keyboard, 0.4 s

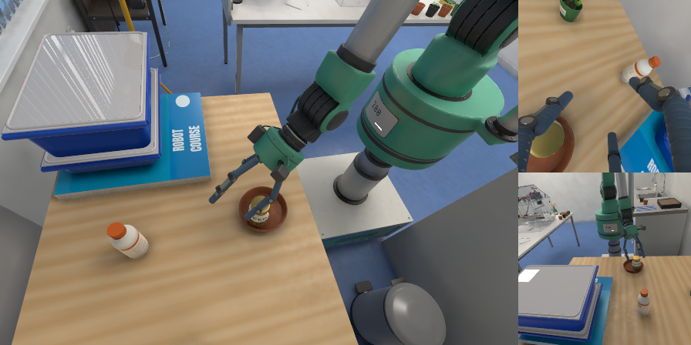R -19 522 254, -60 70 -38, -60 -71 -37, 104. Camera 690, 8 84 54, 100 -10 0

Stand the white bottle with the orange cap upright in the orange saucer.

> a94 r2 s26 e2
